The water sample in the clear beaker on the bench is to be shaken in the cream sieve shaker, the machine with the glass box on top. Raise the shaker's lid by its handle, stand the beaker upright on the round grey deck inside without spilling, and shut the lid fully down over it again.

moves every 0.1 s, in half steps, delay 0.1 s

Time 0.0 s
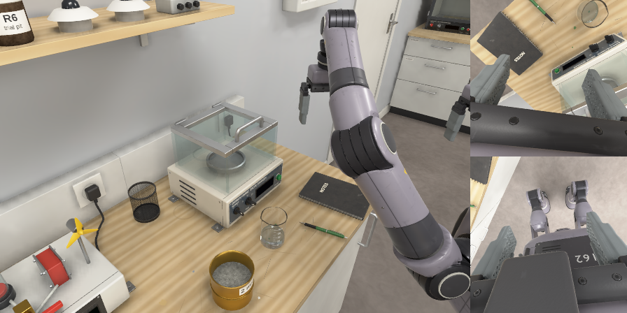C534 R643606427499600500600501507094e707573403 L551595429499600500400499493094e549574365

hold
R500496500 L500496500
R500482500e500482500 L500482500e500482500
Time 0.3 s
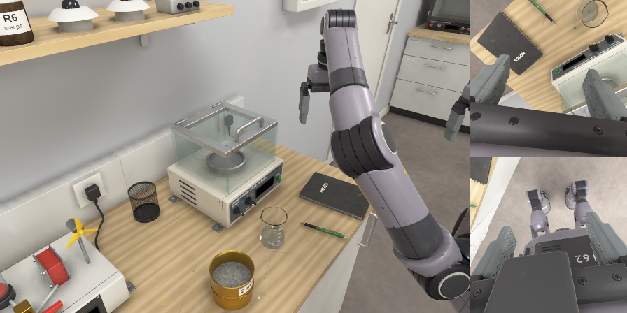C534 R643606427499600500600501507094e707573403 L551595428499600500400499493094e549574365

R500466500e500464500 L500466500e500464500
R500452500e500454500 L500454500e501454502
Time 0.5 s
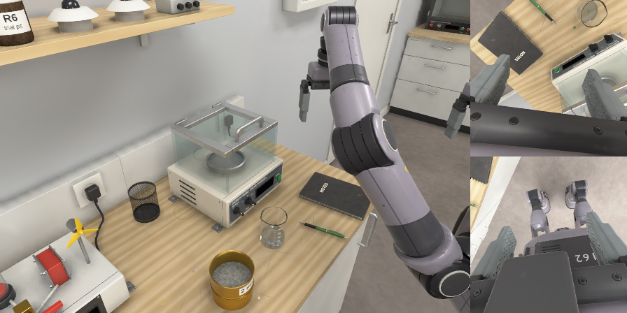C534 R642603427499600500600501507094e707572403 L551592429499600500400499493094e549573365

R500446500e496456498 L500446500e505454504
R500452500e497458499 L500450500e504456502
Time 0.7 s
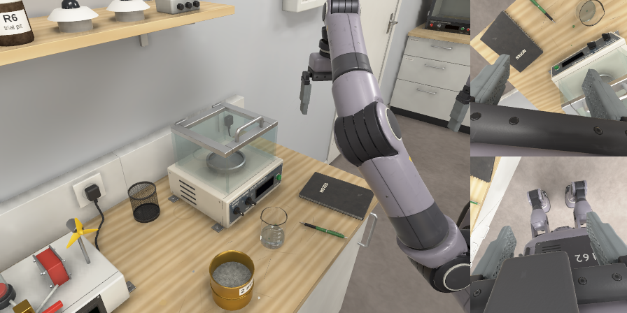C534 R643598427499600500600501507094e707567403 L551587428499600500400499493094e549568365

R500458500e500458500 L500458500e500458500
R500458500e500458500 L500458500e500458500
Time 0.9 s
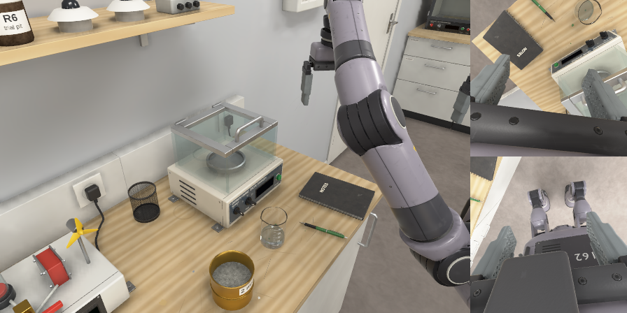C534 R643593427499600500600501507094e706562402 L551582428499600500400499493094e550563366

R500458500e500458500 L500460500e500458500
R500462500e501460502 L500462500e497460499
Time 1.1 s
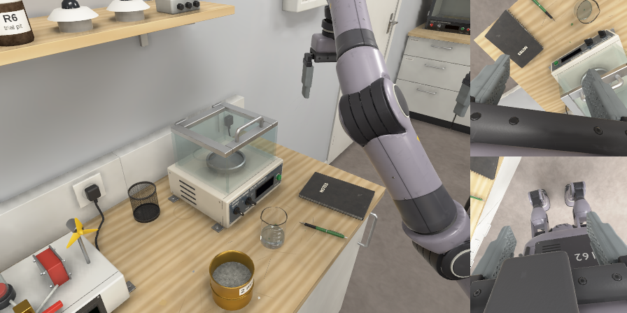C534 R643588427499600500600501507094e706558402 L551577429499600500400499493094e550559366

R500472500e506460503 L500472500e493462495
Re505476502
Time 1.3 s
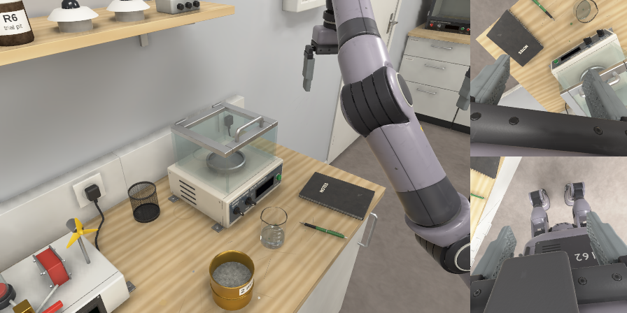C534 R643584427499600500600501507094e706553402 L551573429499600500400499493094e550554366

hold
hold
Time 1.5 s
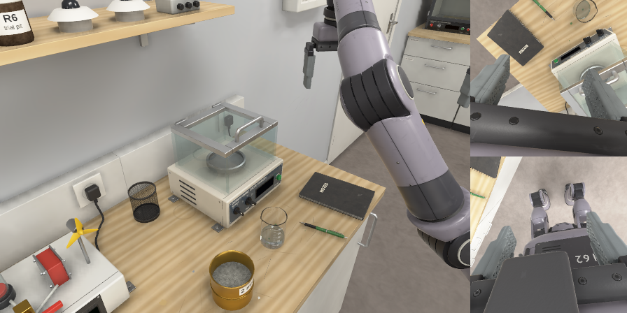C534 R643584427499600500600501507094e707550403 L551573428499600500400499493094e549551365

hold
hold
L495504503502504503500
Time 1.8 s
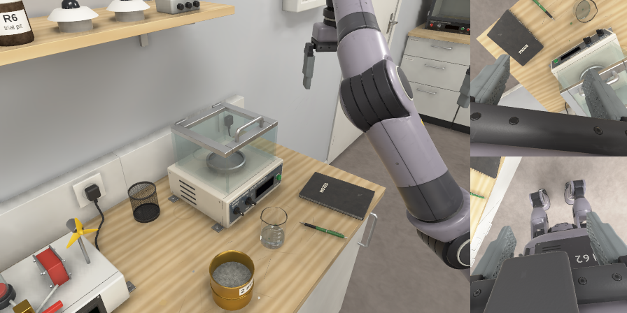C534 R643584427499600500600501507094e707550403 L551573429499600500400499493094e549552365

L485510506502508508500
L474520510504512516500
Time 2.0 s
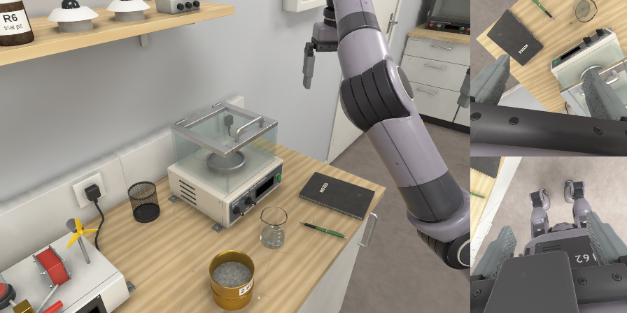C534 R643584427499600500600501507094e707550403 L551573429498600500400498494094e549552365

L465528515508518523500
L458532519510522526500
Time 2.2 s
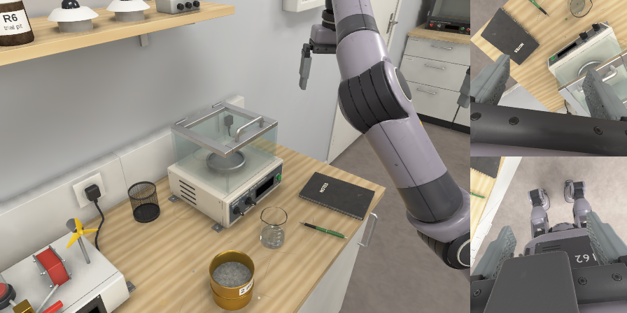C534 R643584427499600500600501507094e707550403 L548575430493600501400493498094e548552364

L456534520510524526500
L456534520510524526500
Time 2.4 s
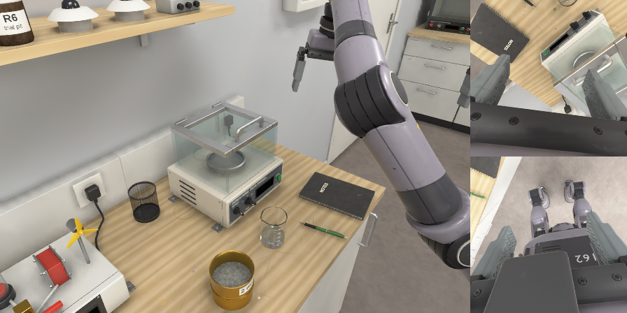C534 R643584427499600500600501507094e707550403 L544578432484599506402484506094e546553363

L456534520510522526500
L455534521509522527500
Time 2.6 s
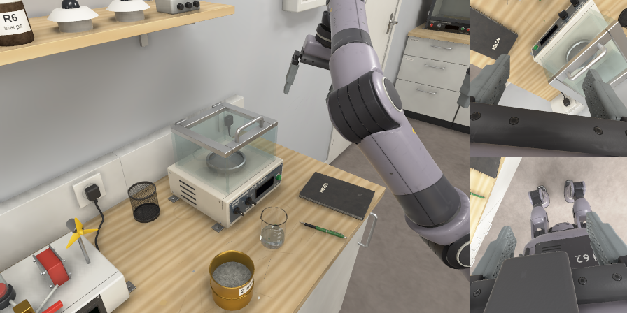C534 R643584427499600500600501507094e707550403 L539582434475596511404474514094e543555361

L457532522510524529460
L457532522511524528460
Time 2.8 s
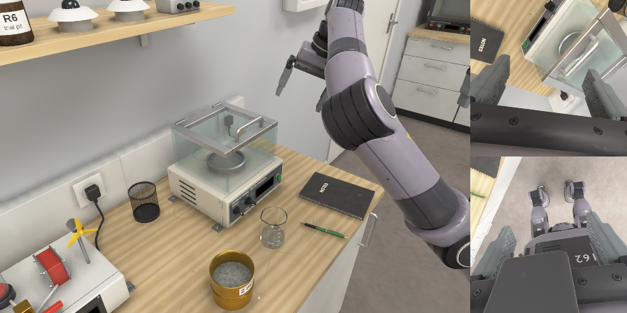C534 R643584427499600500600501507094e707550403 L534586436467593517409464521094e541557359

L459532521510524526460
L457532522510522526500
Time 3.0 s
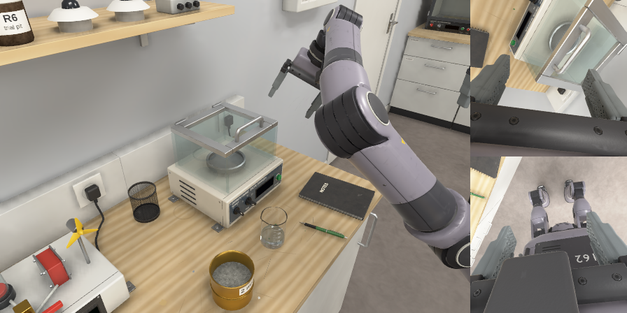C534 R643584427499600500600501507094e707550403 L529589438459588523416454527094e538560357

L457532522509522527500
L459532521509524527462
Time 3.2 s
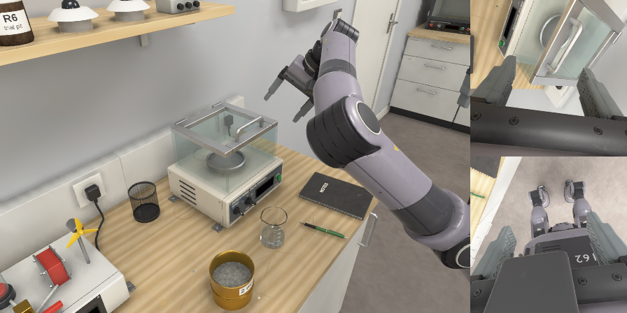C534 R643584427499600500600501507094e707550403 L525593441453583530423445532064e535563355

L462532522510524526500
L462530522510522526500
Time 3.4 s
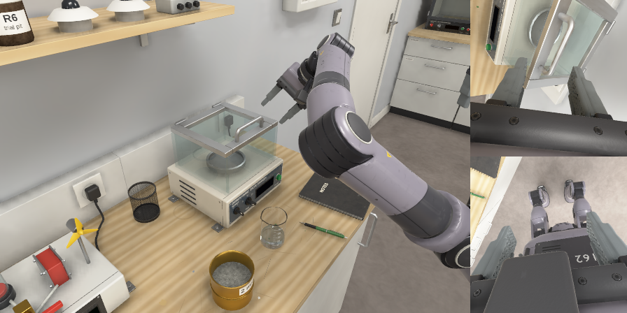C534 R643584427499600500600501507094e707550403 L520596443448577537432437537054e532566353

L465528520509520525500
L474520515506516519500
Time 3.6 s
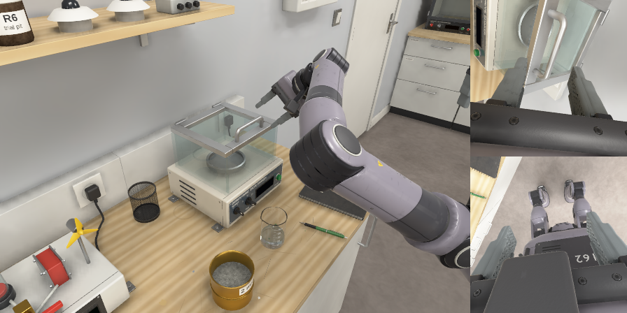C534 R643584427499600500600501507094e707550403 L516599445444570544442429540043e529570352

L484512509504510511500
L493506504503504505500
